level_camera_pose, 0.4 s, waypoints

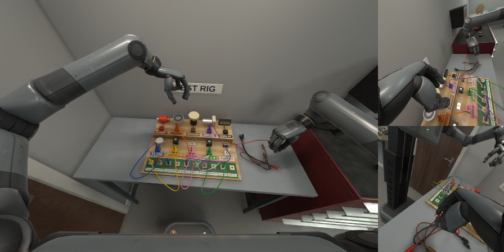R 397 493 298, -11 97 -24, -99 -13 -9, 7, tips 17 34 124, 25 59 124, 6 57 125, -14 43 56. L -38 309 423, 20 94 -28, -81 0 -59, 36, tips 17 -20 124, 26 -73 125, 6 -74 124, -13 -40 66. Base. Head 0 49. Camera 642, 0 75 66, 100 0 0
R599623324489597476401487491007t500500500i500500500m500500500r500500500 L490577356520594472419500441036t500500500i500500500m500500500r500500500 B500500500 E500500

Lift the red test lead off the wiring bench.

R593596335469587462407481533000t501510497i500495498m500495498
